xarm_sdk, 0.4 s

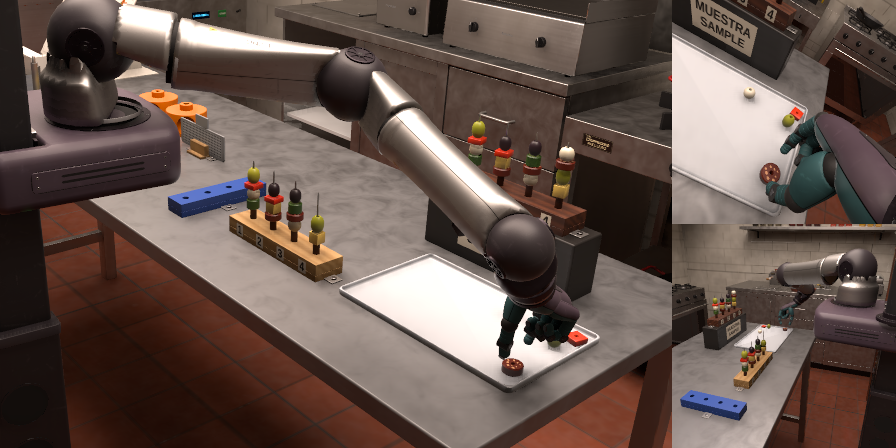R 470 -440 52, -2 21 -98, 99 11 0, 24, tips 15 20 124, 15 74 126, 6 43 74, -10 40 66, -21 39 60. Base. Camera -319 -1090 657, 54 74 -41, 82 -57 5
arm.set_servo_cartesian([470.4, -439.7, 51.8, 179.9, -12.2, 96.1])
arm.set_gripper_position(211)
arm.move_thumb(14.7, 19.6, 124.5)
arm.move_index(15.4, 73.6, 125.6)
arm.move_middle(6.3, 43.2, 73.7)
arm.move_ring(-10.0, 39.9, 65.9)
arm.move_little(-21.2, 38.9, 59.9)
base.move(0.0, 0.0, 0.0)

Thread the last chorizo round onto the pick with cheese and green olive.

arm.set_servo_cartesian([469.6, -438.9, 39.0, 179.9, -12.2, 96.1])
arm.move_thumb(14.8, 19.5, 124.5)
arm.move_index(15.3, 73.5, 125.6)
arm.move_middle(6.3, 43.4, 73.6)
arm.move_ring(-10.0, 40.0, 66.0)
arm.move_little(-20.9, 38.8, 59.8)
base.move(-0.1, 0.1, 0.0)
